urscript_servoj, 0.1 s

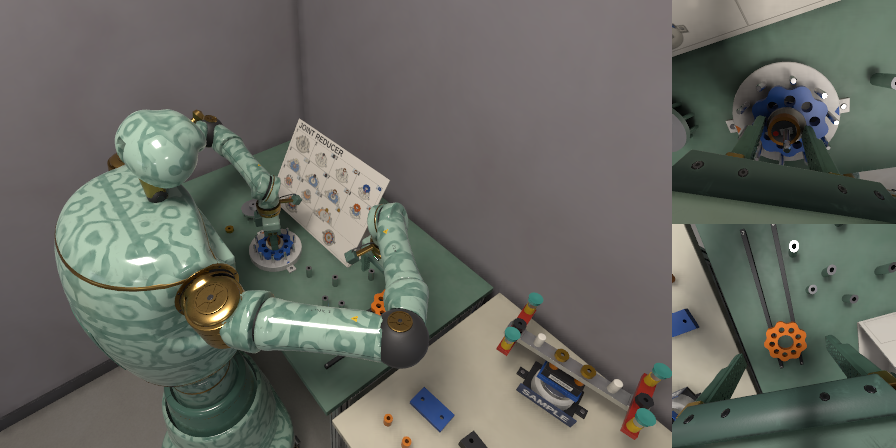R joints 107 54 -101 112 -118 102 -154, 446 -251 163, 0 0 -100, 0 100 0, 110. L joints 84 38 -98 126 104 -101 97, 349 126 53, 0 1 -100, -42 -91 -1, 52. Torso joints 336. Base. Camera -17 -697 1002, 42 57 -71, 80 -59 0
servoj([1.8666, 0.9451, -1.7699, 1.9629, -2.0531, 1.7844, -2.6926]) # right
rq_move(0) # right
servoj([1.4692, 0.6567, -1.7076, 2.2005, 1.8113, -1.7666, 1.6875]) # left
rq_move(134) # left
set_torso([0.336])
set_base([0.000, 0.000, 0.0000])

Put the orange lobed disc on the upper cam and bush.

servoj([1.4861, 0.6575, -1.7046, 2.2064, 1.8316, -1.7717, 1.6921]) # left
set_base([0.000, 0.000, -0.0002])
